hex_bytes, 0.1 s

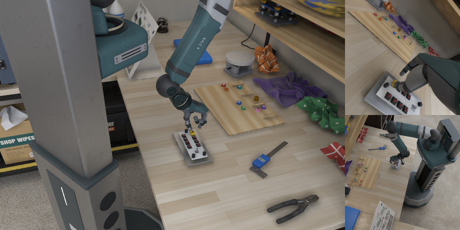R 94 702 884, -1 100 2, 95 0 32, 11, tips 15 28 125, 15 66 125, 7 43 71. Base. Camera 761, 1 59 81, 100 -2 0

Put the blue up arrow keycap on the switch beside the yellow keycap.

8829317EF7F37CE748E188008008008008008008017FF80C800800800
